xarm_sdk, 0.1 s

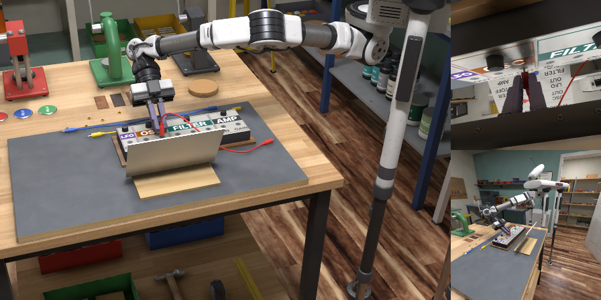R 699 393 85, -49 63 -60, -79 -62 0, 11. Base. Camera 131 1635 909, 25 -80 -55, -95 -31 2
arm.set_servo_cartesian([699.3, 393.2, 84.6, 179.9, 52.8, -52.0])
arm.set_gripper_position(81)
base.move(0.0, 0.0, 0.0)

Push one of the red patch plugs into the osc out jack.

arm.set_servo_cartesian([699.3, 393.2, 76.6, 179.7, 52.5, -52.2])
arm.set_gripper_position(4)
